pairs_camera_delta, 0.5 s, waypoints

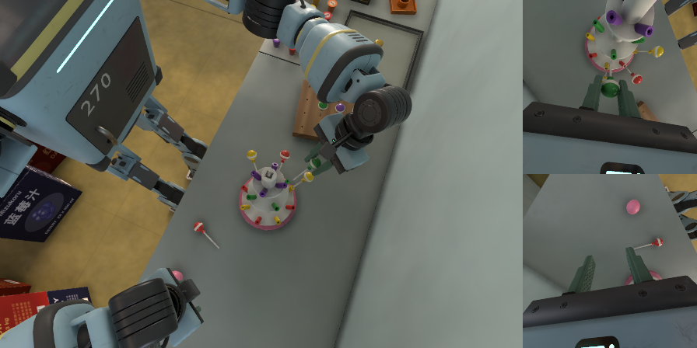R -149 247 552, 0 32 95, -62 -74 26, 50. L 121 -22 636, -39 42 82, -43 -87 24, 25. Base. Camera 1609, -1 -32 -95

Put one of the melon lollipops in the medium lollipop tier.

R: position x=+0 y=-1 z=+0 | L: position x=-10 y=+1 z=+6 rotation rx=+0.0 ry=+0.1 rz=+0.0 grip=-5 | base forward=-1 left=+0 turn_left=+0.0
